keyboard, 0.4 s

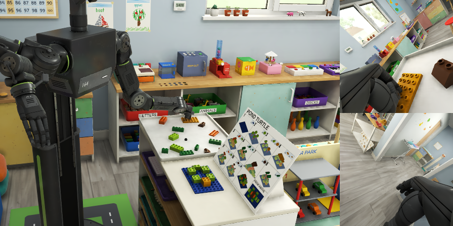R -339 488 923, -1 100 0, 63 0 -78, 81, tips 13 -10 103, 18 89 104, 3 90 105, -11 90 102, -24 88 86. L 157 889 1977, 13 95 28, -40 31 -86, 0, tips 17 -37 67, 14 -43 105, 5 -37 62, -8 -34 55, -18 -32 50. Base. Camera 910, 2 40 92, 100 -5 0

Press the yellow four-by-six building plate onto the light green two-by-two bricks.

L> a17 s15 index 1 3 -1
